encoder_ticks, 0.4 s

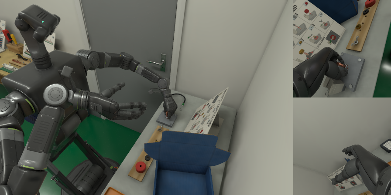R joints 79 36 -47 135 -141 82 -33, 424 -16 565, 40 90 -13, 90 -42 -14, 96, tips 15 -12 123, 21 106 124, 4 106 125, -13 107 122, -28 104 102. L joints 6 64 -21 85 92 -47 -49, 408 429 41, 0 0 -100, -77 64 0, 15, tips 16 -25 124, 16 -66 125, 7 -44 65, -10 -42 58, -22 -41 52. Torso joints 386. Base. Camera 678 -413 962, -34 67 -66, 89 45 0
2945,2458,1511,3588,444,2978,1676,96,15,-12,123,21,106,124,4,106,125,-13,107,122,-28,104,102,2121,2775,1812,3020,3099,1509,1492,15,16,-25,124,16,-66,125,7,-44,65,-10,-42,58,-22,-41,52,386,0,0,2048

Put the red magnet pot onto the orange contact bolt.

2945,2458,1511,3588,443,2978,1676,96,15,-12,123,21,106,124,4,106,125,-13,107,122,-28,104,102,2121,2781,1814,3027,3099,1506,1499,17,15,-24,124,15,-69,125,6,-44,71,-10,-40,64,-22,-40,58,386,0,0,2048
